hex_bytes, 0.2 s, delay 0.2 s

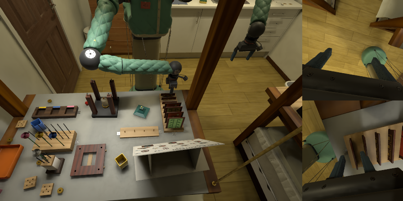R 173 851 793, 0 100 0, 7 0 -100, 42. L 648 653 927, 0 100 0, -99 0 -13, 110. Base. Camera 937, 3 78 63, 100 -3 0

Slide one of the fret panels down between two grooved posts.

80C8148BB800800800C478007FC802800800800000800801803
